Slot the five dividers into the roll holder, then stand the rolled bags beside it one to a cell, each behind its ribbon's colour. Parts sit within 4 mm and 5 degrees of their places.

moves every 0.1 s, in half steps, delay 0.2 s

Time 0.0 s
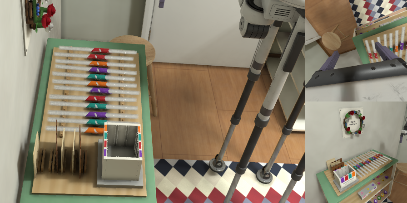C544 R547775690500600500493500400110e627737727

hold
B502502501
B506507502
B511514505
B517521508
B523527511
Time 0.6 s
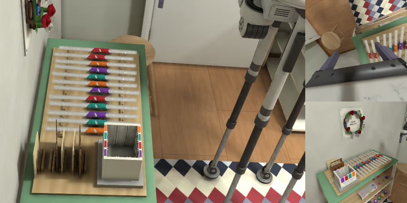C544 R546775688500600500493500400110e626737726

B528533512
B531538514
B534542515
B536544517
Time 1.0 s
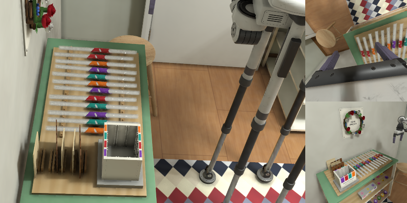C544 R534775673500600500496500400110e615737714

B537545517
B536544517
B535543516
B533540515
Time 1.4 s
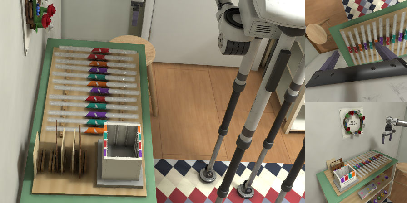C544 R519775652500600500500500400110e596737694

B530537514
B526532512
B521526510
B516519507
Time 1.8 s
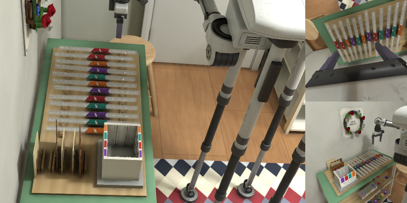C544 R502775626500600500505500400110e579737675

B511512505
B505506502
hold
hold
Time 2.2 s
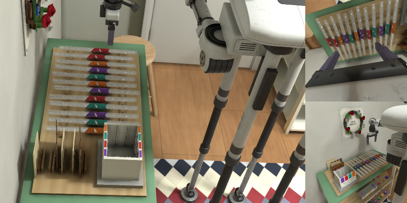C544 R496775616500600500507500400110e570737664

hold
hold
hold
hold
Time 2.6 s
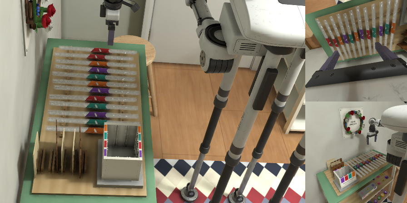C544 R496775616500600500507500400110e570737664

hold
R498502490500504500460
R495504478500510500460
R492506458500518500460
R488510443500524500460
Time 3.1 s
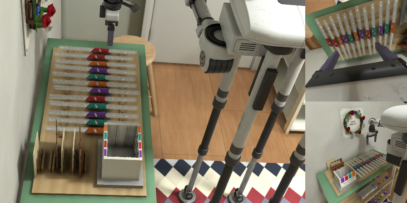C544 R496775615500600500506500400110e570737664

R485512426500532500460
R483514416500538500460
R484514410500540500460
R482514409500540500460
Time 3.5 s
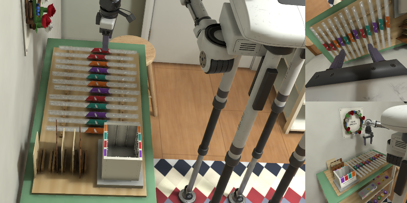C544 R493777603500600500486500401061e563734661

R482514409499540502473
R482514411499540502500e434490457
R482516409500540500500e430504457
R482516409498540499500e430504452
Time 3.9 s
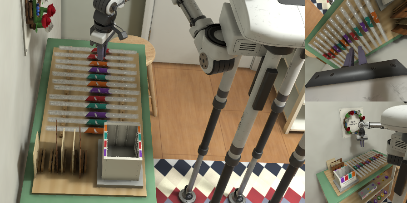C544 R490780585500600500460500409013e551729653

R482516409499540502500e437494447
R482514411499540502500e437504447
R482514409500540500500e433518442
R482516409498540499500e437512438
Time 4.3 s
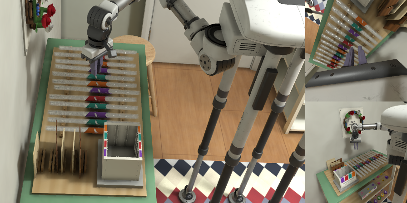C544 R487783567500600500436500423013e538729644

R482516409500540500500e446498433
R483514412499540502500
R482514409499538502500
R482516411499538502500e451512427
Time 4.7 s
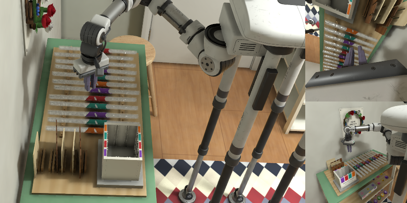C544 R483786548501600500417501444013e525730631

R482520409500540500500e449530426
R482526409500538500500e453532423
R484530414500534500500e464518424
R486530424499528502500
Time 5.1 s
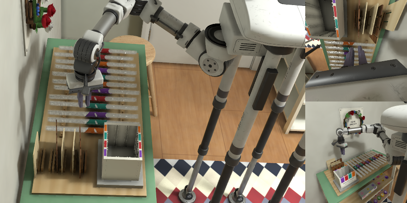C544 R480790530501600500405501468013e515732616

R489524446499522502500
R493518465499514502500
R497510483
hold
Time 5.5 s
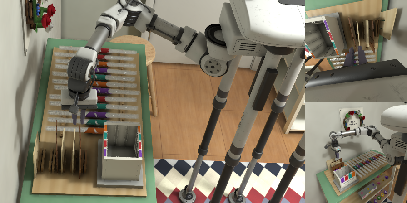C544 R477795517500600500401500486013e509735602

hold
hold
hold
hold
hold
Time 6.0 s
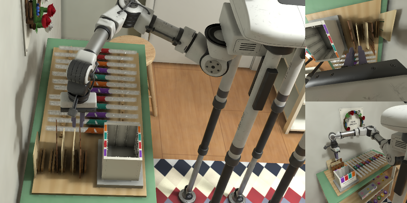C544 R477796515500600500401500487013e509736600

R503512499
R507530495
R512558493
R516576490
R514582494
R509574495
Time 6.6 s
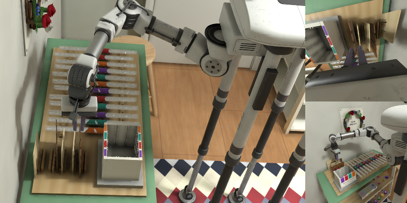C544 R478802514500600500401500487013e508738600

R504552497
R501528498
R500510500
hold
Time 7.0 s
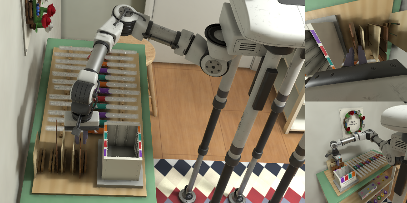C544 R480816513500600500401500487013e506745599

hold
R500500500500500500487
hold
hold
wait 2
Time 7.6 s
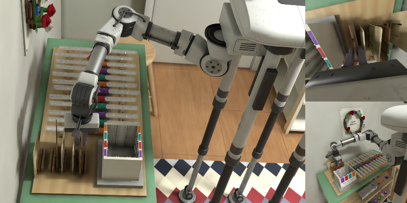C544 R480817513500600500401500487013e506746599

hold
hold
hold
R500492500
R500482500
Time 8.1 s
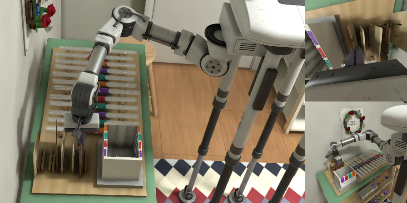C544 R480817513500600500401500487002e506746599

R500460500
R500440500
R500414500
R500398500
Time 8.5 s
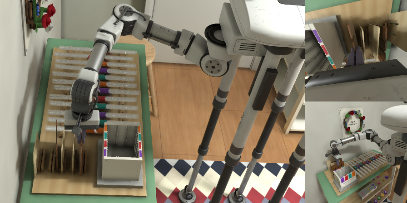C544 R480812513500600500401500487002e506744600

R502390501
R509394500
R526412502
R548436501501502498500
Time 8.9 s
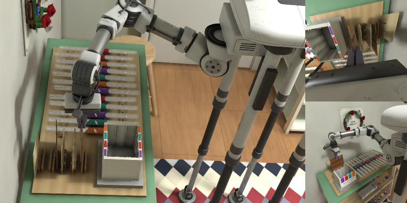C544 R481792513500600500401500487002e509735600

R574464503501504498500e506500521
R594484504500506500500e502512523
R606500506500506500500
R611504506501506498500
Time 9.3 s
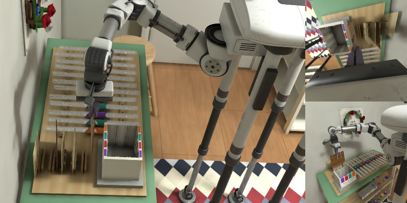C544 R492781514500600500401500489002e511728601

R605504505
R589504504499504497500e501504507
R565504503e495516502
R542504501500504500500e490522497
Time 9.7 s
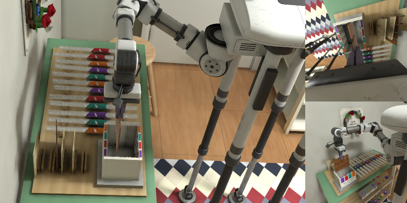C544 R513781515500600500400500492002e513728605

R520502501
R507500499
hold
hold
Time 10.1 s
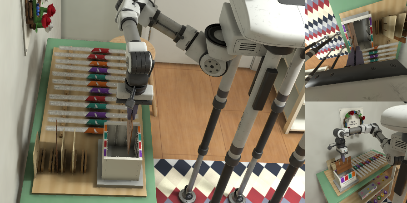C544 R520782516500600500400500494002e512731605

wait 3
R500506500
R500512500
R502526501
R502542501
R500566500
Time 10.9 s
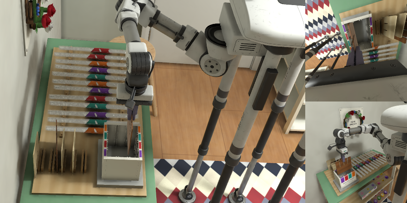C544 R520783516500600500400500494002e512731605

R497584501
R500596500
R500598500
R500582500
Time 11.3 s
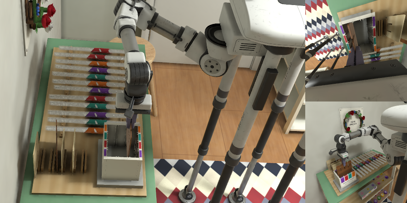C544 R520795516500600500400500494002e510736606

R499560502
R500534500
R500518500
hold
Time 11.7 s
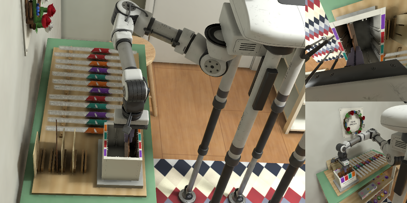C544 R520811516500600500400500494002e508744605

R500504500501500498500
hold
hold
hold
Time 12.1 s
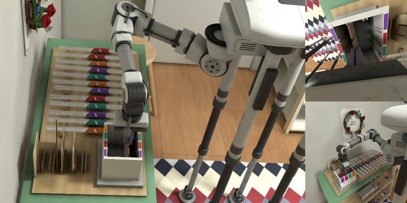C544 R520813516500600500400500494002e508744605

R500504500500500500515
hold
hold
hold
hold
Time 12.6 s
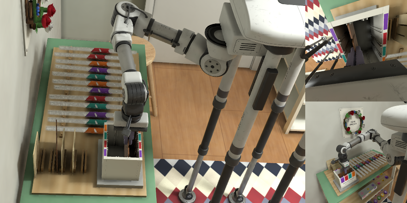C544 R520813516500600500400500494011e508745605

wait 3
R500484500
R500466500
R493442501
R484430501500498500496
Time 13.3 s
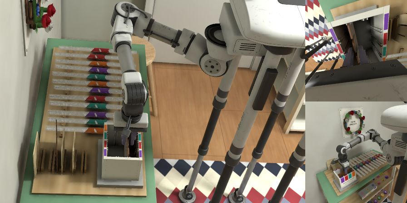C544 R520813516501600500400501494017e508744605

R456436503
R429458503500496500500
R403486503500496500500e498514504
R387504503500494500500
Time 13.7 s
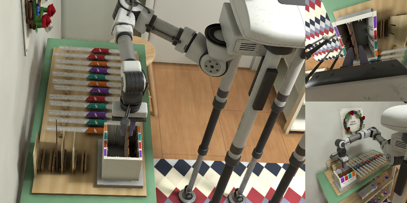C544 R517800516500600500400500493013e509739606

R378514503
R377514504500494500500
R377512504500494500500
R377512504501494503500
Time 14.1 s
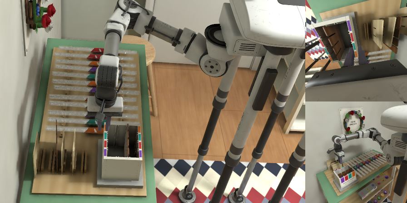C544 R495799516501600500400501490013e509742606

R383512503501496503500
R394512503499496502500
R419510502499496502500
R446506500
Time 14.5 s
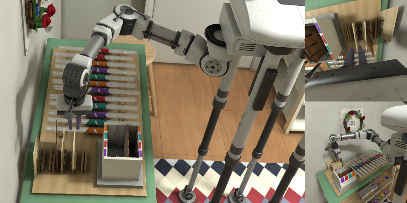C544 R471802517501600500401501486013e506746600

R476504499
hold
hold
R500500500
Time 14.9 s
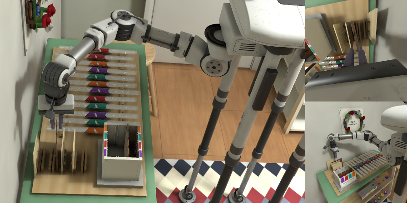C544 R459803517501600500401501485013e505747595

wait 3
R500516500
R498536499
R498558499500498500500
R498566499
